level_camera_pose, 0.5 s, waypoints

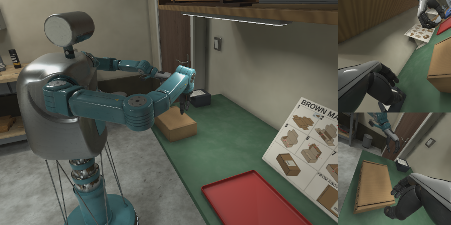R 45 476 955, -10 99 -3, 29 6 95, 34, tips 16 21 124, 21 69 125, 4 70 125. L -3 500 1287, 44 90 -9, -86 44 24, 26, tips 15 -26 124, 21 -67 125, 4 -67 125. Base. Camera 1496, -2 46 89, 100 5 0
R511619489490599497529506595034t500500500i500500500m500500500 L499625572544590491414544524026t500500500i500500500m500500500 B500500500

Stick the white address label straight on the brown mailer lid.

R518618486497600499495501600035t500501500i501503500m500502500 L503630580565576505424565495024t500499500i500501500m500501500
